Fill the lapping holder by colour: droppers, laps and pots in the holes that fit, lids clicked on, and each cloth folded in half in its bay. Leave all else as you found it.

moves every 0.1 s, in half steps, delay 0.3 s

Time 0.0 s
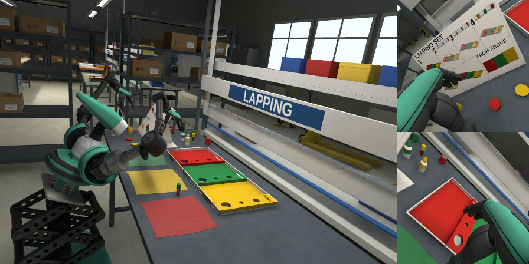C517 R476614633500600500584500555096t515488623i521606624m504606625r487607622l472604602e461607546 L389603708500600500417500444096t515512623i521394624m504394625r487393622l472396602e319622711

hold
R498494499 L498494499
R497484498e501494503 L497484498e497488498
R495470497501500498500e499482502 L495472497501500498500e493474496
R495456497e496468500 L494460494e491462495
R493450496501500498500e492458498 L494454494501500498500e493456496
R497446498e488450498 L497446498e499448495
R498440499e486446501 L498438499e506444494
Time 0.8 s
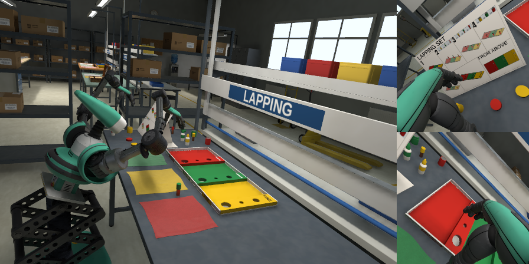C517 R475608633500600500584499555096t515488623i521606624m504606625r487607622l472604602e461603546 L388598707501600500417501444096t515512623i521394624m504394625r487393622l472396602e319617711

R500442500e486448501 L500442500e504446493
R500452500e488452498 L500454500e495452493
R500460500e487454495 L500458500e491456492
R500460500e489458496 L500460500e494458494
R500458500e488456498 L500458500e497456494
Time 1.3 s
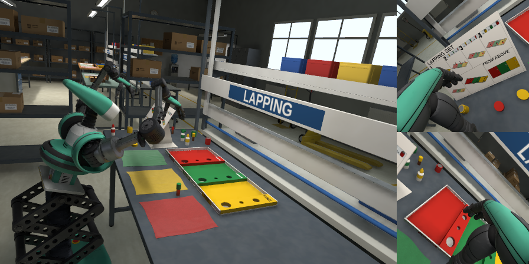C517 R475594632501600501584499555096t515488623i521606624m504606625r487607622l472604602e457590546 L387583707501600500417501444096t515512623i521394624m504394625r487393622l472396602e319604709

R500458500e489456496 L500458500e496458495
R500458500e487454495 L500456500e495456493
R500460500e489456496 L500460500e492458493
R502462501e489456496 L500460500e492458493
R502454501e488452498 L502456501e497454494
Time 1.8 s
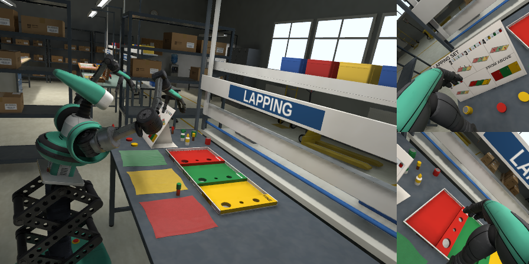C517 R475583632501600501584499555096t515488623i521606624m504606625r487607622l472604602e454579546 L387573707501600500417501444096t515512623i521394624m504394625r487393622l472396602e318592707

R502454501e485450498 L502454501e497452494
R500456500e487454499 L501456498e499456493
R500464500e489460499 L500462500e500462496
R502462501e489458499 L502460501e500462496
R502458501e488456500 L503458502e501458494
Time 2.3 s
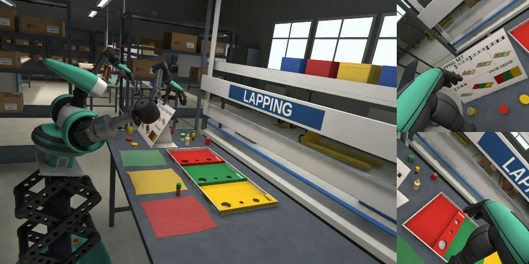C517 R475572632501600500584499555096t515488623i521606624m504606625r487607622l472604602e451567545 L388562707501600500417501444096t515512623i521394624m504394625r487393622l472396602e317581706

R502462501e490460501 L502462501e503462495
R502464501e490462501 L502464501e505466496
R501466503499500502500e492464502 L502466501e506468497
R502472501e493464501 L502470501499500502500e504468498
R502478501e495470497 L502478501e502476497
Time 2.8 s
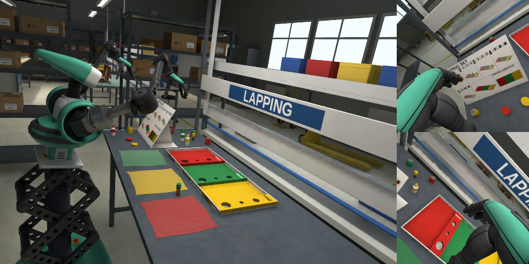C517 R476564633501600500584499555096t515488623i521606624m504606625r487607622l472604602e449558545 L388553707501600500417501444096t515512623i521394624m504394625r487393622l472396602e317573705

R502490501 L502490501
R502500501
hold
hold
hold
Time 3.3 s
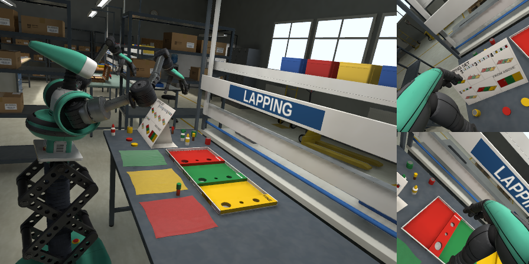C517 R476559633500600500584500555096t515488623i521606624m504606625r487607622l472604602e447551546 L389548707500600500417500444096t515512623i521394624m504394625r487393622l472396602e318567704

hold
hold
R498498499502500501500 L500498500
R496502502504498505500
R492504507507496508500
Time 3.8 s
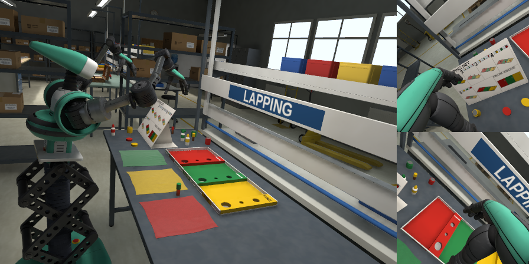C517 R476559633500600500584500555096t515488623i521606624m504606625r487607622l472604602e447551546 L389548707501600500417500444096t515512623i521394624m504394625r487393622l472396602e318567704

R485506510509494512500
R480508511513494517500e504506489
R476510514515494522500e503506486
R470508517519494527500e504508481
R464508519523492532500e506514481
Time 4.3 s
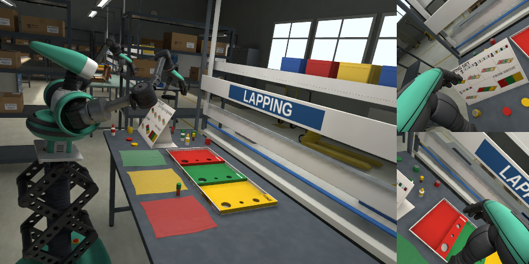C517 R474560635493600505582503557096t515488623i521606624m504606625r487607622l472604602e448552545 L389548708501600500417500444096t515512623i521394624m504394625r487393622l472396602e318567704

R459504520528492536500e508520477
R455498518529492542500e508522477
R450490515532494548500e509526473
R448480514534496554500e507524472
R448468510535498559500e506526469
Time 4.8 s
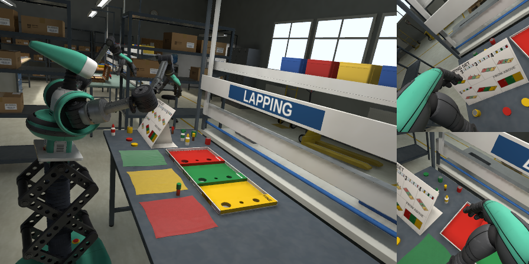C517 R463562641463590525575513565096t515488623i521606624m504606625r487607622l472604602e450556539 L389548708501600500417500444096t515512623i521394624m504394625r487393622l472396602e318567704

R453456506536500566500e504524465
R459442500537502572500e503526463
R470432492538504579500e503530463
R484420484538506584500e502532460
R502412476536508590500e499530458
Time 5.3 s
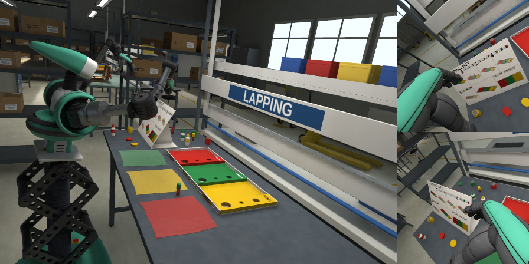C517 R450553644429554545565527571096t515488623i521606624m504606625r487607622l472604602e451561533 L389548708501600500417500444096t515512623i521394624m504394625r487393622l472396602e318567704

R522412469534510593500e497534457
R545414461531512598500e493530452
R568420453528514604500e492530454
R589430445526516607500e488526452
R608454440525516611500e487530454
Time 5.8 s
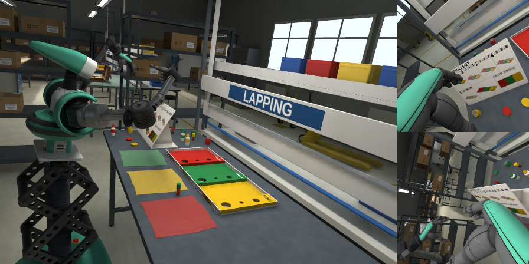C517 R451528639424469556540546580096t515488623i521606624m504606625r487607622l472604602e450570521 L389548708501600500417500444096t515512623i521394624m504394625r487393622l472396602e318567704

R624474435524518612500e484528452
R634502434519518612500e481524452
R638530431516518613500e478518453
R635556429515520612500e475514451
R626590429508522611500
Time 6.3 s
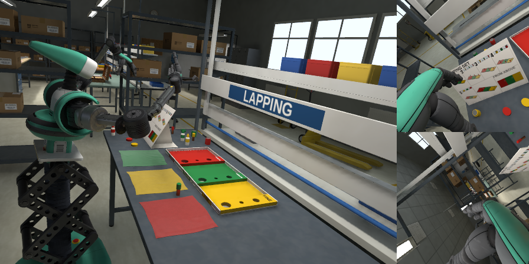C517 R481516623494413550505549587096t515488623i521606624m504606625r487607622l472604602e447577508 L389548708501600500417500444096t515512623i521394624m504394625r487393622l472396602e318567704

R611614430505522609500
R591634430500522608500e473510459
R564650433495520605500e472506461
R533660434490516602500
R504664433489514600500
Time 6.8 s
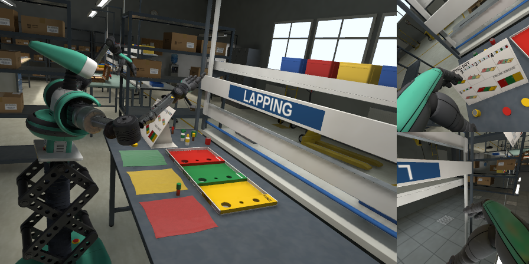C517 R512536606570439537482536592096t515488623i521606624m504606625r487607622l472604602e441580499 L389548707501600500417500444096t515512623i521394624m504394625r487393622l472396602e318567704

R477660432488512599500
R454652428488510599500
R437640420489510597500
R427626406489516597500
R426608380493526597500
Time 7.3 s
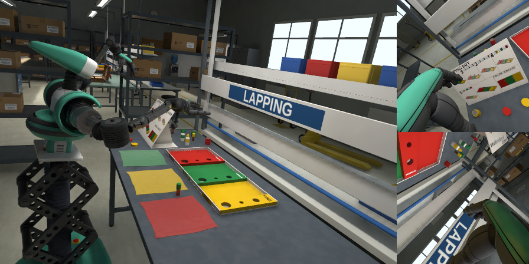C517 R515584586593528525469519593096t515488623i521606624m504606625r487607622l472604602e431580487 L389548708501600500417500444096t515512623i521394624m504394625r487393622l472396602e318567704

R438586354499538591500
R456562339504550578500
R476542337506558563500
R487528341506562550500
R490520347506564538500
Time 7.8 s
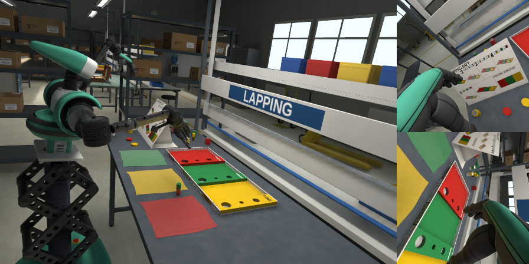C517 R496612554549587507486500599096t515488623i521606624m504606625r487607622l472604602e415576475 L389548708501600500417500444096t515512623i521394624m504394625r487393622l472396602e318567704

R487514357506560531500
R483508368506556526500
R479504380506550522500e442488488
R475502394505546519500
R476502408507540516500
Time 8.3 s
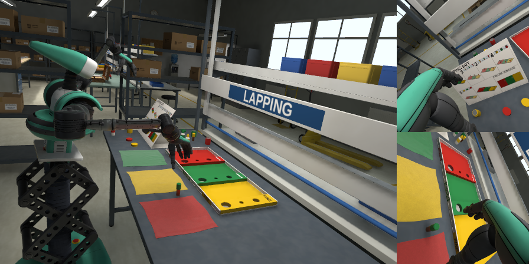C517 R491617516517598496538497592096t515488623i521606624m504606625r487607622l472604602e397570469 L389548707501600500417500444096t515512623i521394624m504394625r487393622l472396602e318567704

R476500424506534513500
R480500438504528509500
R483498453502522508500
R487500467503514506500
R491498479502508504500
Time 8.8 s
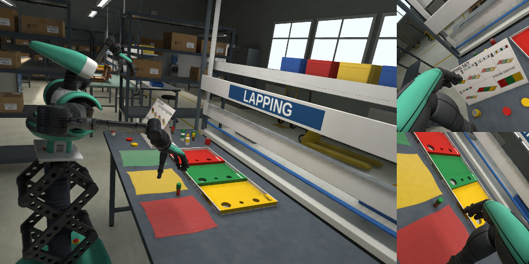C517 R484618494503600499567499574096t515488623i521606624m504606625r487607622l472604602e386567468 L389548707501600500417500444096t515512623i521394624m504394625r487393622l472396602e318567704

hold
hold
hold
B500500502
R500500500 B502500508
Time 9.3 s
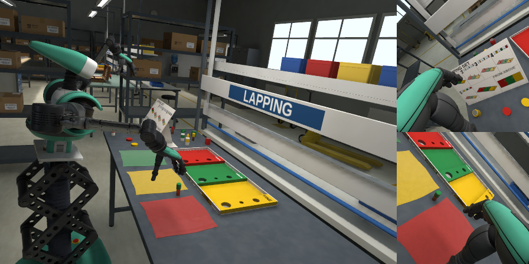C517 R482618489500600500572500569096t515488623i521606624m504606625r487607622l472604602e383567468 L389548707501600500417500444096t515512623i521394624m504394625r487393622l472396602e318567704

B505501518
B508502529
B511502540
B513503550
B516503559
B518504567
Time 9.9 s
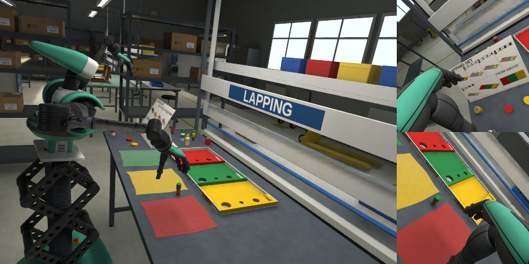C517 R488618499500600501568499573096t515488623i521606624m504606625r487607622l472604602e394567473 L383548711501600500420501439096t515512623i521394624m504394625r487393622l472396602e311567704

B520504574
B520505579
B521506582
B522506584
B523506586
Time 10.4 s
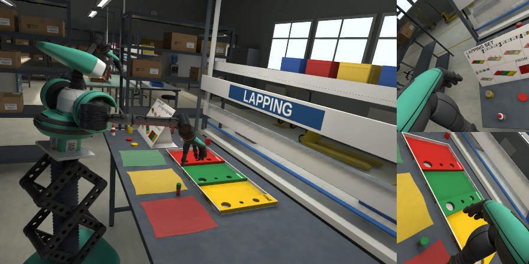C517 R509618541500600501550500587096t515488623i521606624m504606625r487607622l472604602e424567496 L358548724501600500436500423096t515512623i521394624m504394625r487393622l472396602e288567700

B522505585
B522505582
B520505578
B519505573
B517504566
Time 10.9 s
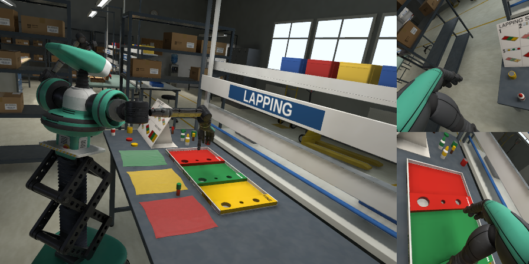C517 R520618601500600500522500598096t515488623i521606624m504606625r487607622l472604602e452567533 L322548732501600500462500408096t515512623i521394624m504394625r487393622l472396602e263567688

B516503558
B513502549
B510502539
B507501529
B505501518
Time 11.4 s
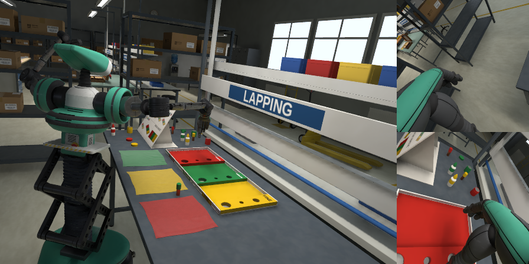C517 R516618646500600500500500600096t515488623i521606624m504606625r487607622l472604602e464567560 L295548731501600500483500402096t515512623i521394624m504394625r487393622l472396602e248567677

hold
hold
hold
hold
hold
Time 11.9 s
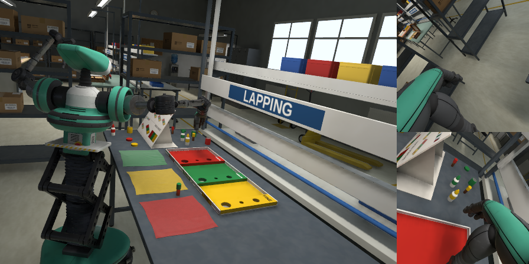C517 R512618664500600500491500600096t515488623i521606624m504606625r487607622l472604602e468567574 L284548728501600500492500400096t515512623i521394624m504394625r487393622l472396602e242567671

hold
hold
Rr500497501
Ri501500500m501500500r500476499l501488505
Ri502500500m502500500r501442481l504457504
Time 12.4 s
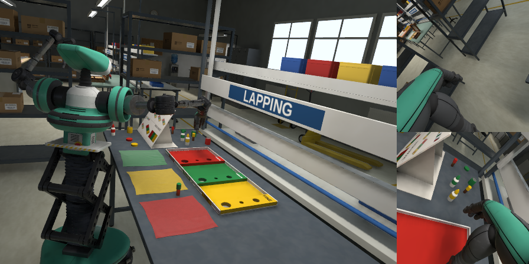C517 R512618664500600500491500600096t515488623i521606624m504606625r487607622l472604602e468567574 L284548728501600500492500400096t515512623i521394624m504394625r487393622l472396602e242567671

Ri502500500r502440455l507437481
Rr503461449l506450456
Rl503477457
Rr501499488l500498475
Rr500500497l500500494
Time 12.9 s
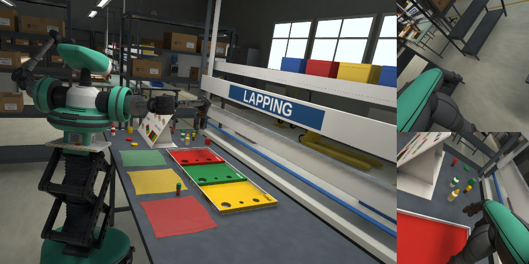C517 R512618664500600500491500600096t515488623i523606624m506606625r489544591l477549597e468567574 L284548728501600500492500400096t515512623i521394624m504394625r487393622l472396602e242567671

R499500502t500503501i501493501m500496500r500501496l500501496
R498502512500498500500t500509501i501487501m500490500
R493506524500494500500t500511501i500486501m500488500
R491510536500490500500t500512500i500488500m500488500
R489514547500488500500t500511500i500490500m500488500
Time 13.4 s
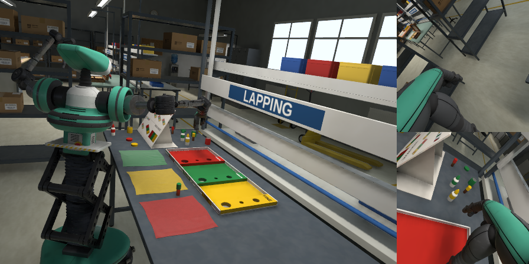C517 R512618664500600500491500600096t515489623i524601625m506604625r490540567l478539561e468567574 L284548728501600500492500400096t515512623i521394624m504394625r487393622l472396602e242567671

R486518561500484500500t500512500i500496500m500489500
R483520571500482500500t500507500i500496500m500495500
R481522574500480500500t500502500i500499500m501500500
R483522575501482498500t500505500i500496500m500498500r500500499l501500499
R484520573501482498500t499500500i500500499m501500500r499500500l501500500
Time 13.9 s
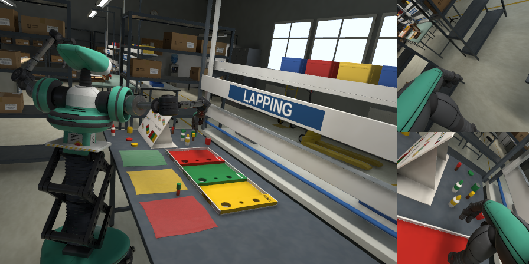C517 R510621674500600500483500598065t515506624i524585626m506587625r490540566l478539559e473569581 L284548728501600500492500400096t515512623i521394624m504394625r487393622l472396602e242567671

R484520573501482498500t500505500i500498500m500497500
R481520574500480500500t500499500i500501500m500499500r500500501l500500501
R481522574500480500500
R483520575500482500500
R483520571501482498500
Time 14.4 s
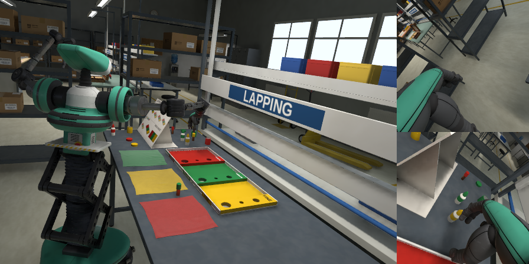C517 R505627695500600500465500594056t515512624i524582625m507584625r490540566l479539559e481575601 L284548728501600500492500400096t515512623i521394624m504394625r487393622l472396602e242567671

R485516563501484498500
R487514550501488498500
R493510537500490500500
R493506524500494500500
R498502512
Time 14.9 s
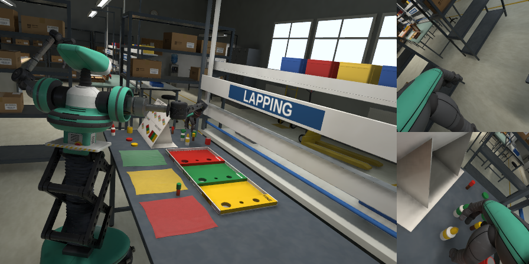C517 R501632712500600500451500587058t515511624i524583625m506583625r490540566l479539560e483581619 L284548728500600500492500400096t515512623i521394624m504394625r487393622l472396602e242567671

hold
hold
hold
hold
R500506500t500504500i500496500m500496500
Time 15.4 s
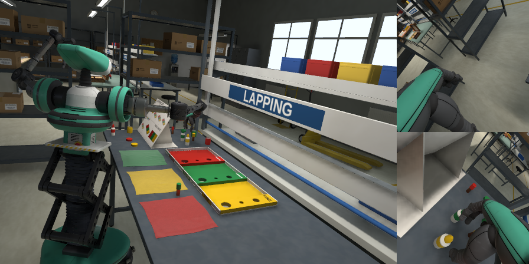C517 R500633717500600500448500585058t515511624i524583625m506583625r490540566l479539560e483583623 L284548728501600500492500400096t515512623i521394624m504394625r487393622l472396602e242567671

R500512500i500498500m500498500r500500499l500500499
R500522500t500508500i500496500m500496500r500500497l500500498
R500528500t500499500i500499500m500499500r500500499l501500500
R500538500t500503500i500497500m500497500
R500544500502498501500t500499500i500499500m500499500r500500502l500500501
R500548500r500500501
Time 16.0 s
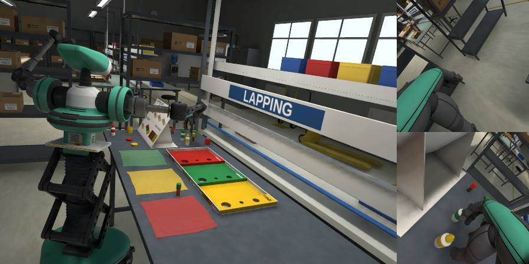C517 R500636717500600500448500585049t515516624i524580625m506580625r490540565l479539558e483583623 L284548728501600500492500400096t515512623i521394624m504394625r487393622l472396602e242567671

R500548500
R500542500
R503534499
R501524498
R500518500
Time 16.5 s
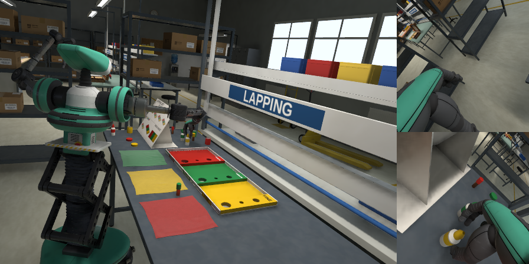C517 R501648717500600500447500585048t515515624i524578625m506578625r490540566l478539560e482586624 L284548728501600500492500400096t515512623i521394624m504394625r487393622l472396602e242567671

hold
hold
hold
hold
hold
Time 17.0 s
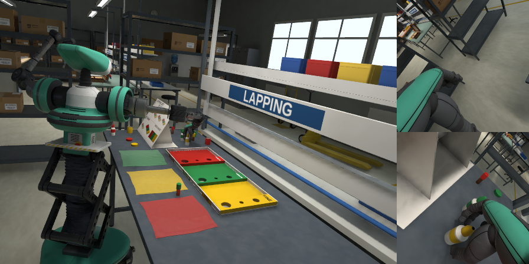C517 R501653717500600500447500585048t515515624i524578625m506578625r490540566l478539560e482587625 L284548728501600500492500400096t515512623i521394624m504394625r487393622l472396602e242567671

R500500500t500505500i500495500m500495500
hold
Ri500495500m500495500
Rt500504500i500495500m500495500
Rt500504500i500495500m500495500
Rt500504500i500495500m500495500
Rt500504500i500495500m500495500
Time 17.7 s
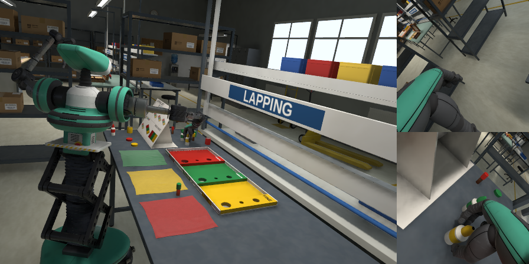C517 R501653717500600500447500585037t515520624i524572625m506572625r490540566l478539560e482587625 L284548728501600500492500400096t515512623i521394624m504394625r487393622l472396602e242567671

Rt500505500i500495500m500495500
Rt500505500i500495500m500495500
Rt499500500i500499500m500495500
Rt500499500m500495500
Rt500505499i500497499m500499499
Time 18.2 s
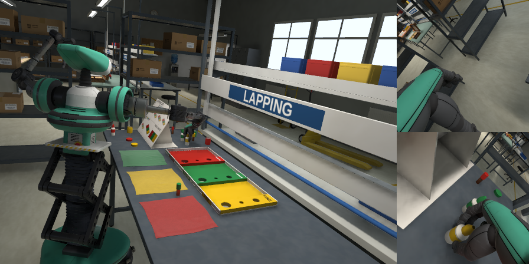C517 R501653717500600500447500585026t515525625i524566626m506565625r490540566l478539560e482587625 L284548728501600500492500400096t515512623i521394624m504394625r487393622l472396602e242567671

Rt501511498i499495499m500498499r500500498l500500499
Rm500499499r500500497l501500497
Ri499495499m500497499
Rt501510498i499494498m500496498r500500497l501501497
Rr500500497l501500498
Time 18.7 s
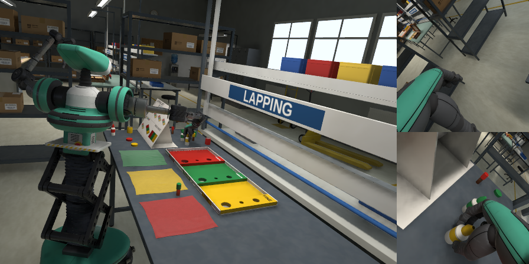C517 R501653717500600500447500585023t515526625i524565626m506563626r490540564l478539558e482587625 L284548728501600500492500400096t515512623i521394624m504394625r487393622l472396602e242567671

Rl500500498
Rr500500497l500500498
Rl500500498
Rt501511498i499494499r500501497l500501498
R500498500l500501498
R499488497t501512497l500501498
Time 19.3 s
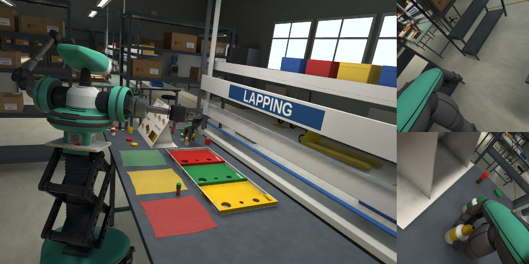C517 R501653717500600500447500585023t515526625i524565625m506563625r490540560l479540554e482587625 L284548728501600500492500400096t515512623i521394624m504394625r487393622l472396602e242567671

R500476496i499493498r499501499
R502462492500502500500m500495498l500501499
R505452487i499492498r500501499
R511448472500506500500r500501499
R515450458500508500500
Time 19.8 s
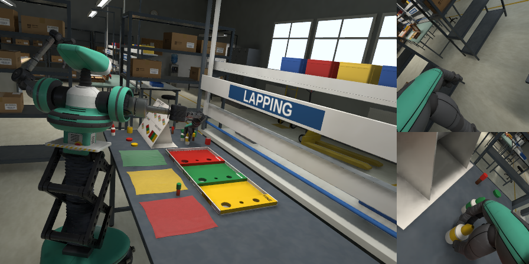C517 R501650717500600500447500585023t515527625i524565626m506563625r490541557l478541552e482585624 L284548728500600500492500400096t515512623i521394624m504394625r487393622l472396602e242567671

R522458441500512500500t502512497r500501499
R525466431500512500500t502513497
R528474426500514500500
R528478426499518502500e490476432
R530484427499522502500
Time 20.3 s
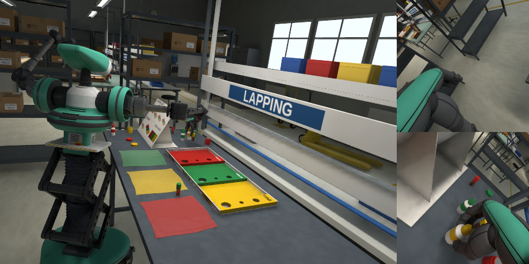C517 R505638707500600501453500588023t515526625i524565626m506563625r490542556l478542551e483579611 L284548728501600500492500400096t515512623i521394624m504394625r487393622l472396602e242567671

R533492427499526502500
R534500425500528500500
R535502423500530500500
R535502423499532502500
R535502426497532501500
